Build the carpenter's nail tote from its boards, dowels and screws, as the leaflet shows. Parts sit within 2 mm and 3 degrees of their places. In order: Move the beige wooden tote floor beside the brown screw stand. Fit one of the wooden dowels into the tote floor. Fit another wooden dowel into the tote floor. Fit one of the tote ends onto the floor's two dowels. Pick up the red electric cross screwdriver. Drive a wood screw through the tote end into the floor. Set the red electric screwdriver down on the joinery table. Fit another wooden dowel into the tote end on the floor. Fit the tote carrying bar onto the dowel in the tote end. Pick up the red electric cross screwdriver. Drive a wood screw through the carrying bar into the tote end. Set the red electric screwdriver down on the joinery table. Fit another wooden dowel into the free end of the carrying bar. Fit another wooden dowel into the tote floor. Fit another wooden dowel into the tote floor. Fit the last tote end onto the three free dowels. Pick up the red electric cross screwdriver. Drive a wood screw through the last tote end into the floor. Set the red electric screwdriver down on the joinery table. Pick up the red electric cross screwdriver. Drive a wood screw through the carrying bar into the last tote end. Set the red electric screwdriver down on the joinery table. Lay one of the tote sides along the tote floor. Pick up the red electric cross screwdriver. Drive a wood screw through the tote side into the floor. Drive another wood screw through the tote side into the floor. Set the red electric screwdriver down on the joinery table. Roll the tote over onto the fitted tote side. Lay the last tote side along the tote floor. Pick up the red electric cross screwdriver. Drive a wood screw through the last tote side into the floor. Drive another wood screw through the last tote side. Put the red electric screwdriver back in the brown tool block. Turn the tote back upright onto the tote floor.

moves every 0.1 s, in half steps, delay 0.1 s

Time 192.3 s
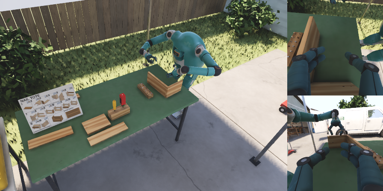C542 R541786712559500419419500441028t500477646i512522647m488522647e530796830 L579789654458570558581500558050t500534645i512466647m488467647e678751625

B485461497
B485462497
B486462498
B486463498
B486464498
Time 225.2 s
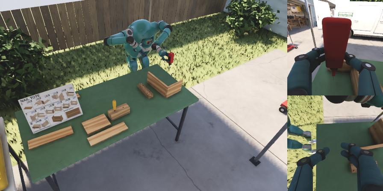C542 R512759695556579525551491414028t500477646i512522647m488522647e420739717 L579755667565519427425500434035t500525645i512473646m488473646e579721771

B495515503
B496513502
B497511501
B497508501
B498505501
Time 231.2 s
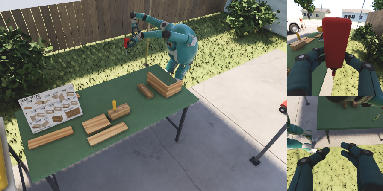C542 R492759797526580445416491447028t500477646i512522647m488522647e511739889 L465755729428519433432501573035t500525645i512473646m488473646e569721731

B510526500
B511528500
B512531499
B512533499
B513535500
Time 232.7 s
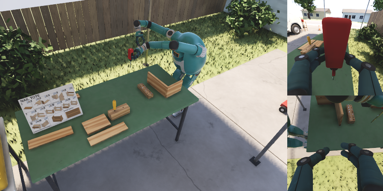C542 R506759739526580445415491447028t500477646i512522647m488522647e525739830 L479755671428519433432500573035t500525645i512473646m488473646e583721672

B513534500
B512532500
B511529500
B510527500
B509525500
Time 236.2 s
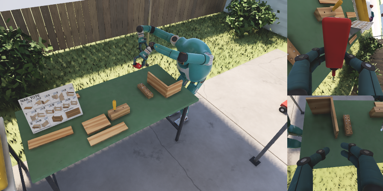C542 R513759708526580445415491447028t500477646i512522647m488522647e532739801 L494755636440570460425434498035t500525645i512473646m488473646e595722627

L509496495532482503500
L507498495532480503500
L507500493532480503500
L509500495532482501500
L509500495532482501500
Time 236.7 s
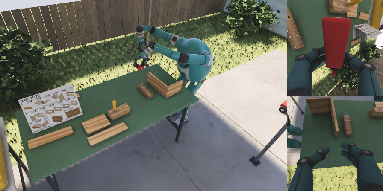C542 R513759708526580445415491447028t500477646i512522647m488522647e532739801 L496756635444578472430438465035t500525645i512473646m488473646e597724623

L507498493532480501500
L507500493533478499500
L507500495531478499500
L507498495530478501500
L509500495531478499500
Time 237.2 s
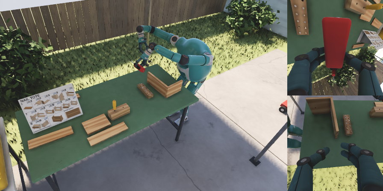C542 R513759708526580445415491447028t500477646i512522647m488522647e532739801 L498756633447584486441452435035t500525645i512473646m488473646e598726620

L509500495531478499500
L507500493531478499500
L507500493531478499500
L509502493531478497500
L509502495529476497500
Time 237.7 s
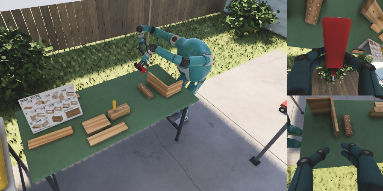C542 R513759708526580445415491447028t500477646i512522647m488522647e532739801 L500757632449586501456475414035t500525645i512473646m488473646e599729616

L507500495529476497500
L509502495529478495500
L509502493529478495500
L507502495529476497500
L507502495529476497500e513508482
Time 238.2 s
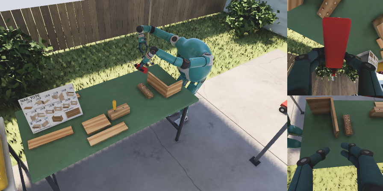C542 R513759708526580445415491447028t500477646i512522647m488522647e532739801 L502758631450586514477502403035t500525645i512473646m488473646e601732613

L509500495529478497500
L507500495519486497500
L502500498
hold
hold
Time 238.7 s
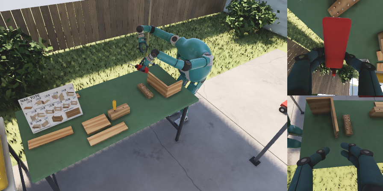C542 R513759708526580445415491447028t500477646i512522647m488522647e532739801 L503758630450584521490519402035t500525645i512473646m488473646e602734610

hold
hold
L504500499511490496500
L507502495523480494500
L507504493530478493500
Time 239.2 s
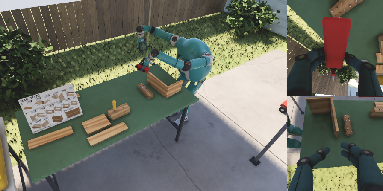C542 R513759708526580445415491447028t500477646i512522647m488522647e532739801 L504759630450583524497526404035t500525645i512473646m488473646e603735609

L509504493530478493500
L509504493530476493500
L509502495530476493500
L509504495530476493500
L507504495530478493500
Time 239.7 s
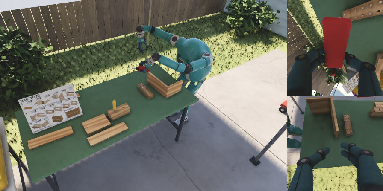C542 R513759708526580445415491447028t500477646i512522647m488522647e532739801 L506760629448578536520551417035t500525645i512473646m488473646e606740605

L507504495530478491500
L509504493530478491500
L509504493530478491500
L509506493528478489500
L509504497530478489500e517512485
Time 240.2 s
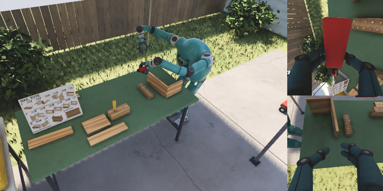C542 R513759708526580445415491447028t500477646i512522647m488522647e532739801 L508761627446571545540569440035t500525645i512473646m488473646e610745601

L509506495530478491500
L509504493530478491500
L509506495530480489500
L509504495528480489500
L509506495530480489500
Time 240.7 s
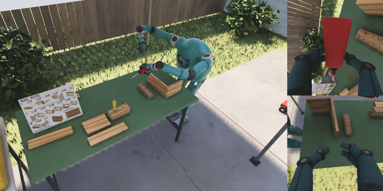C542 R513759708526580445415491447028t500477646i512522647m488522647e532739801 L510763626442562553556577471035t500525645i512473646m488473646e614750597

L509506495530480489500
L509508493530480489500
L509504493530480489500
L509506495531480487500
L509506497531480487500
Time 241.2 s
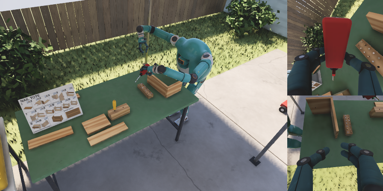C542 R513759708526580445415491447028t500477646i512522647m488522647e532739801 L512765625438553558567574505035t500525645i512473646m488473646e620756593

L509508495530482489500
L509506493530482489500
L509506495533482487500
L509506495533482487500e522516490
L509508495531482487500e522514488
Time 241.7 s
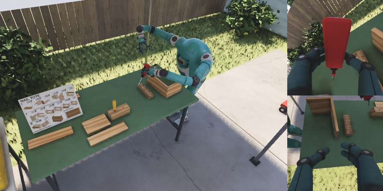C542 R513759708526580445415491447028t500477646i512522647m488522647e532739801 L514767624432542560571560537035t500525645i512473646m488473646e625762591

L509508495531482487500e522516490
L509510495533484487500e522520492
L509504493532484489500
L509508495533484487500
L509508495533486487500
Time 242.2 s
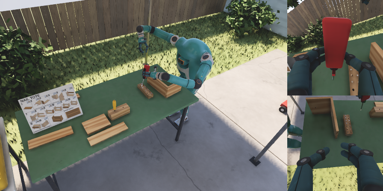C542 R513759708526580445415491447028t500477646i512522647m488522647e532739801 L516769623427532560568537563035t500525645i512473646m488473646e631767588

L509508495532486489500
L509510495532484489500
L511508498533486487500
L511506498531486487500
L509506495528488491500
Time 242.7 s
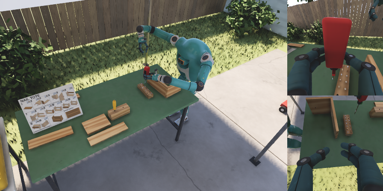C542 R513759708526580445415491447028t500477646i512522647m488522647e532739801 L519772621422523558561508579035t500525645i512473646m488473646e637772587

L505504497517492495500
hold
L500498502500500500500
hold
L500498500
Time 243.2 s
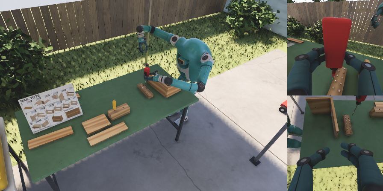C542 R513759708526580445415491447028t500477646i512522647m488522647e532739801 L519772621420520557558500581035t500525645i512473646m488473646e639774587

hold
L500502500500508500500
L498512500500520500500
L498522498500528500500
L498528498500526500500
L500530500500516500500
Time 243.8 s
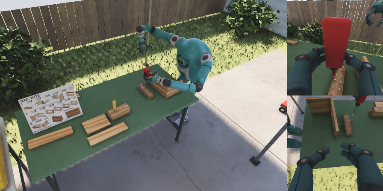C542 R513759708526580445415491447028t500477646i512522647m488522647e532739801 L519776621430520568570500572035t500525645i512473646m488473646e632777591

L500534502500506500500
L502528500
L502514500
hold
hold
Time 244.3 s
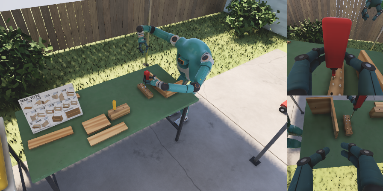C542 R513759708526580445415491447028t500477646i512522647m488522647e532739801 L519782621433520572573500568035t500525645i512473646m488473646e631779593

hold
hold
L500498502
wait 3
L502508498
L505516497498500500500
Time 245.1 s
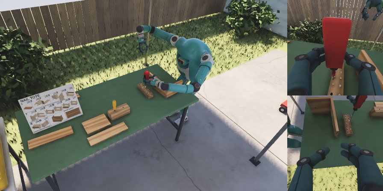C542 R513759708526580445415491447028t500477646i512522647m488522647e532739801 L519783621433520572573500568035t500525645i512473646m488473646e631780593

L505518497498500498500
L502514498498500498500
L500512500
L500508502e500496500
L500504502
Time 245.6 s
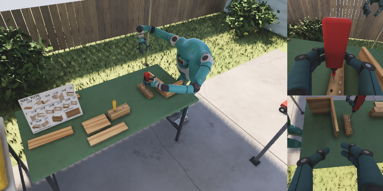C542 R513759708526580445415491447028t500477646i512522647m488522647e532739801 L520787621434522571573500568035t500525645i512473646m488473646e631781594

L500500500
L500506500
L500506500
L500508500
L500510500
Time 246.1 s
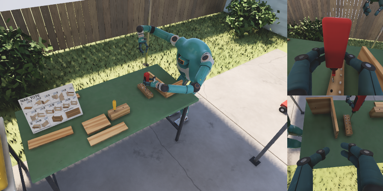C542 R513759708526580445415491447028t500477646i512522647m488522647e532739801 L520788621433522571573500568035t500525645i512473646m488473646e631781594

L500508500
hold
hold
hold
hold
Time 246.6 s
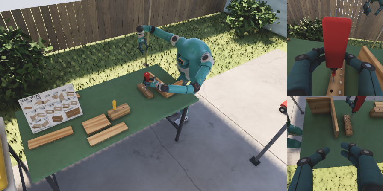C542 R513759708526580445415491447028t500477646i512522647m488522647e532739801 L519788621433521571573500568035t500525645i512473646m488473646e631781594

L500496500
L500484500
L500474500
L500466500
L502468500
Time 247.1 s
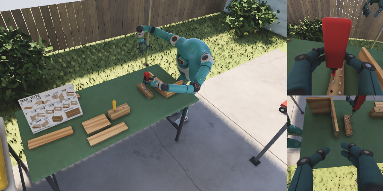C542 R513759708526580445415491447028t500477646i512522647m488522647e532739801 L519784621433522571573500568035t500525645i512473646m488473646e631779593

L500470500
L500470500
L500468500
L500466500
L500470500
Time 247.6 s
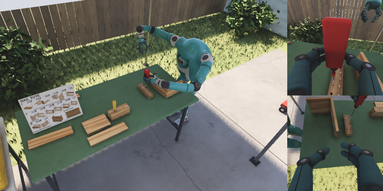C542 R513759708526580445415491447028t500477646i512522647m488522647e532739801 L519776621433522571573500568035t500525645i512473646m488473646e631775592

L500480500
hold
hold
Lt500463482i500534485m500534485
R502502498t500496500i500504500m500504500
R507508485493498495500t500489500i500511500m500511500
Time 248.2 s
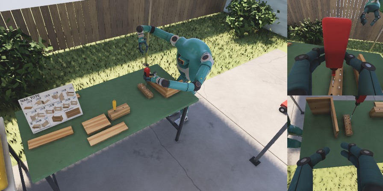C542 R513759708526580445415491447029t500477646i512523647m488523647e532739801 L519773621433522571573500568035t500525645i512473646m488473646e631774591

R514516468486498489500
R520526453480498484500
R526532442475496480500
R529536436473494477500
R530536434473494477500
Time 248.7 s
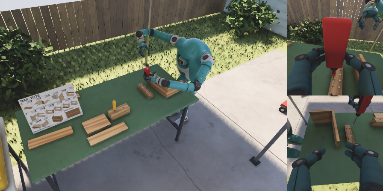C542 R520765695539563433416495446050t500466646i512533647m488533647e530750798 L519774621433522571573500568035t500525645i512473646m488473646e631774591

R530536432471496479500
R528536434471496479500
R530536434473496477500 L502498500
R530538434473496477500e499576459
R530538434471496479500
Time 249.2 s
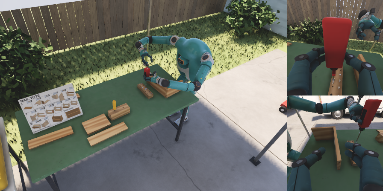C542 R528774676553535423418498443050t500466646i512533647m488533647e528770788 L520774621433522571573500568035t500525645i512473646m488473646e631774591

R531538434471496479500
R531536434473496479500
R529536436475496480500
R525528447479496482500
R519520463484498487500
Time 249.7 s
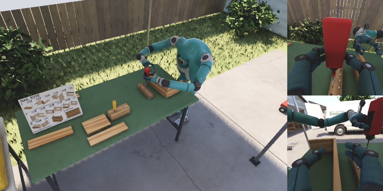C542 R536783660561505421421500439050t500466646i512533647m488533647e533792773 L519774621433522571573500568035t500525645i512473646m488473646e631774591

R510510479
R503504494498500498500
R500500500
hold
R500502500
R502516502
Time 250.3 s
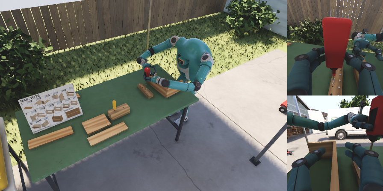C542 R537784657561500421421500439050t500466646i512533647m488533647e534795770 L520773621433522571573500568035t500525645i512473646m488473646e631774591

R504536503
R504550501500498500500e511516498
R506558501e511516496
R504556503
R504552503
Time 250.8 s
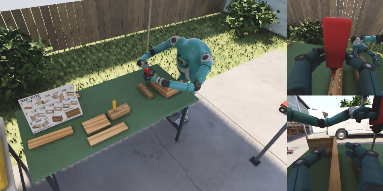C542 R538795657562500421421500438050t500466646i512533647m488533647e537800770 L519773621433522571573500568035t500525645i512473646m488473646e631774591

R502550500
R502550500
R500548500
R502542500
R505528497
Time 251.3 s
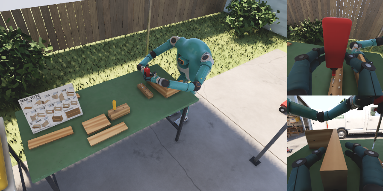C542 R538809657562500421421500438050t500466646i512533647m488533647e541805767 L520774621433522571573500568035t500525645i512473646m488473646e631774591

R505514493
R505504493
hold
hold
hold
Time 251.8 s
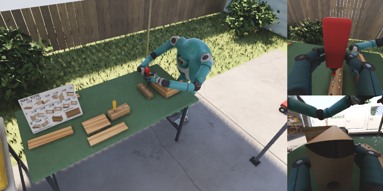C542 R539812656562500421421500438050t500466646i512533647m488533647e542806766 L520773621433522571573500568035t500525645i512473646m488473646e631774591

Rt500509500i500492500m500491500
Rt500505499i500497499m500496499
Rt500519495i500486497m500486497
Rt500505500i500495500m500495500
hold
Rt500500501i500500501m500499501
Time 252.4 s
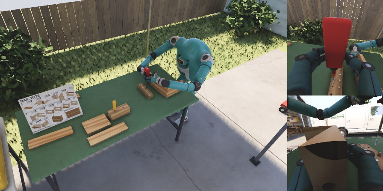C542 R539812656562500421421500438029t500477645i512524646m488523646e542806766 L520774621433522571573500568035t500525645i512473646m488473646e631774591

Rt500517494i500487497m500487496
Rt500499500i500498500m500499500
hold
Rt500491503i500505502
Rt500496501
hold
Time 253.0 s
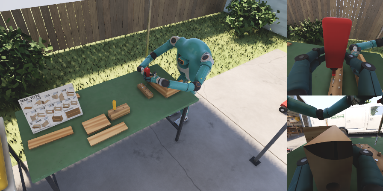C542 R539812656562500421421500438028t500477646i512522647m488522646e542806766 L519774621433522571573500568035t500525645i512473646m488473646e631774591

hold
Rt500505500i500495500m500495500
hold
Ri500494500
Rt500505500i500494500m500495500
Rt500505500i500494500m500495500
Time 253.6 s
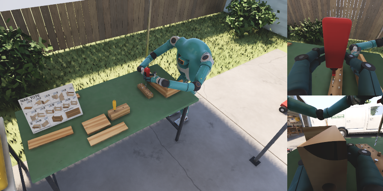C542 R539812656562500421421500438019t500481645i512517647m488517646e542806766 L520773621433522571573500568035t500525645i512473646m488473646e631774591

Rt500499500i500494500
Rt500501500i500498500m500499500
Rt500516493i500488495m500489496
R500500500t500532483i500478488m500478489
Rt500540473i500470482m500471483
Rt500538475
Rt500538475i500470483
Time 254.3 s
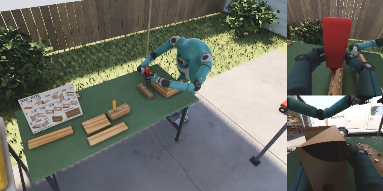C542 R539812656562500421421500438011t500484645i512512646m488512646e542806766 L520773621433522571573500568035t500525645i512473646m488473646e631774591

hold
hold
L514496492487504506500
L527494484475508514500e521484483
L534490479471508517500
L536492482469510517500
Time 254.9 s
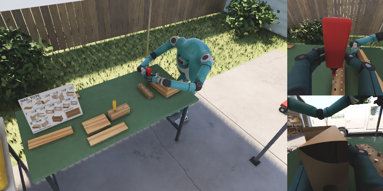C542 R539812656562500421421500438011t500484645i512512646m488512646e542806766 L524773619434527571575515564035t500526645i512473646m488473646e635772588

L536492482467510517500
L534492481469510517500
L534490479469510517500
L536492480469510517500
L536492480469512517500
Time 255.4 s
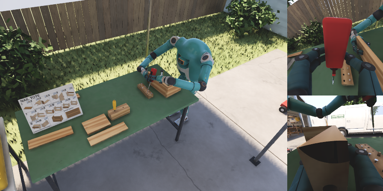C542 R539812656562500421421500438011t500484645i512512646m488512646e542806766 L534771613436538567576545548035t500526645i512474646m488474646e643769584

L536492482469514517500
L536490482469514515500
L536492482469514515500
L534492481469516515500e526480490
L534492481469516513500
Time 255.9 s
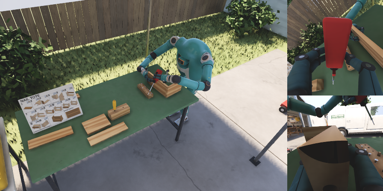C542 R539812656562500421421500438011t500484645i512512646m488512646e542806766 L543769608438548562572566521035t500526645i512474646m488474646e650765582

L536492480469516513500
L536496480469516515500
L536498482471516515500
L536498482471518513500
L534500481472520511500
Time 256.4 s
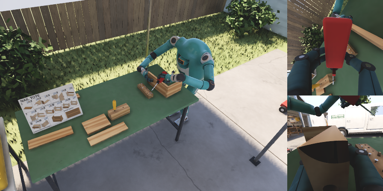C542 R539812656562500421421500438011t500484645i512512646m488512646e542805766 L553769603440557556563577490035t500526645i512474646m488474646e657762580

L534502481472522509500
L534504479472522511500
L536504480470520511500
L536506482470520511500
L531504483474520510500
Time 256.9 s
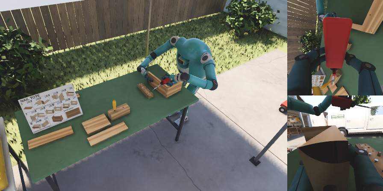C542 R539812656562500421421500438011t500484645i512512646m488512646e542805766 L563770598445566550550575457035t500526645i512474646m488474646e663759579

L520504489485512506500
hold
hold
L500498500500500500500
L502498498498502500500
L514500492487510504500e513488498
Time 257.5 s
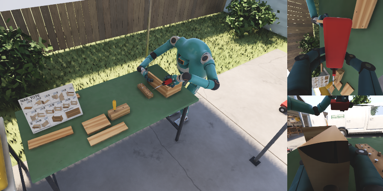C542 R539812656562500421421500438011t500484645i512512646m488512646e542805766 L565771596446569549546572448035t500526645i512474646m488474646e665759579

L527504484478518508500
L536506482474524508500
L536506482474526508500
L536506482472526507500
L536506482472526507500
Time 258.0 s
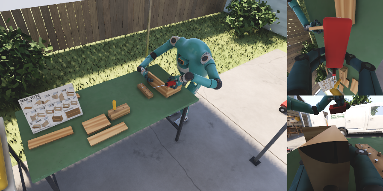C542 R539812656562500421421500438011t500484645i512512646m488512646e542806766 L574773592450576543527560425035t500526645i512474646m488474646e672756578

L534504481474524508500
L534508481475524506500
L536510482475526506500
L536512482475528506500
L536514480475528504500
